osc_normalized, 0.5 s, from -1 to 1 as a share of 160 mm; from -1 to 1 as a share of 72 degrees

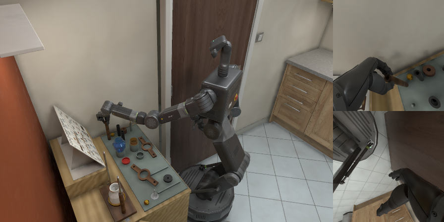R 92 -196 717, -81 -41 -42, 54 -26 -80, 96, tips 15 -12 123, 21 106 124, 4 106 125, -13 107 122, -28 104 102. L 655 384 948, -1 0 -100, -94 33 1, 15, tips 15 -31 124, 24 -60 125, 6 -62 125, -10 -40 64, -21 -39 57. Base. Camera -422 1314 2055, 42 -68 -59, -85 -53 0

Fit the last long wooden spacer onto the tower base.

[0.000, 0.000, 0.000, 0.000, 0.000, 0.000, -1.00, 0.000, 0.000, 0.000, 0.000, 0.000, 0.000, 0.000, 0.000, 0.000, 0.000, 0.000, 0.000, 0.000, 0.000, 0.000, 0.001, 0.001, 0.210, 0.000, 0.000, 0.000, 0.99, -0.001, 0.017, 0.009, 0.000, 0.000, 0.000, 0.000, 0.000, 0.000, 0.001, 0.000, -0.028, 0.001, -0.005, -0.023, 0.000, 0.000, 0.000]
